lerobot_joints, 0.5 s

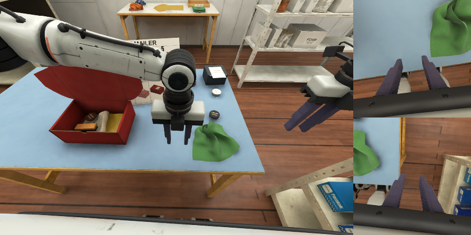R joints 120 72 -113 111 -79 92 -139, 402 -362 161, 0 0 -100, -5 -100 0, 35. L joints 104 15 -103 108 100 -78 90, 368 12 103, 0 0 -100, 1 -100 0, 46. Torso joints 328. Base. Head 3 50. Camera 147 4 492, 64 3 -77, 5 -100 0
{"right_j1.pos": 120.4, "right_j2.pos": 71.7, "right_j3.pos": -112.9, "right_j4.pos": 111.2, "right_j5.pos": -79.3, "right_j6.pos": 92.4, "right_j7.pos": -139.3, "right_grip.pos": 27, "left_j1.pos": 104.4, "left_j2.pos": 15.4, "left_j3.pos": -102.9, "left_j4.pos": 107.9, "left_j5.pos": 100.5, "left_j6.pos": -77.7, "left_j7.pos": 90.2, "left_grip.pos": 36, "t1.pos": 327.6, "forward.pos": 0.0, "left.pos": 0.0, "turn_left.pos": 0.0, "pan.pos": 3.0, "tilt.pos": 50.5}

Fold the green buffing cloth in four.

{"right_j1.pos": 120.4, "right_j2.pos": 71.8, "right_j3.pos": -112.9, "right_j4.pos": 111.2, "right_j5.pos": -79.3, "right_j6.pos": 92.3, "right_j7.pos": -139.3, "right_grip.pos": 27, "left_j1.pos": 100.1, "left_j2.pos": 4.3, "left_j3.pos": -105.1, "left_j4.pos": 100.5, "left_j5.pos": 97.7, "left_j6.pos": -73.8, "left_j7.pos": 93.2, "left_grip.pos": 36, "t1.pos": 328.0, "forward.pos": 0.0, "left.pos": 0.0, "turn_left.pos": 0.0, "pan.pos": 3.1, "tilt.pos": 50.5}
